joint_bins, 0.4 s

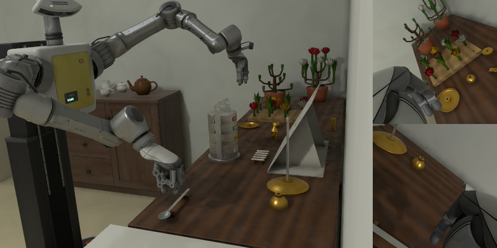R joints 70 70 -97 119 30 -54 93, 630 -268 78, 0 0 -100, 100 -1 0, 8, tips 16 32 133, 17 65 134, 7 47 79, -11 43 71. L joints 111 70 -122 98 86 -86 132, 662 485 280, 0 -1 -100, -1 -100 1, 39, tips 14 -23 134, 25 -79 135, 7 -79 135, -11 -84 131. Torso joints 680. Base. Camera 1075 -1164 531, -38 89 -25, 92 37 -7

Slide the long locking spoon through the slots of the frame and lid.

128 128 128 128 128 128 128 0 129 136 126 129 123 126 128 128 127 128 128 128 128 128 128 128 127 128 127 97 128 128 128 128 128 128 128 128 128 128 131 128 128 128 128 128
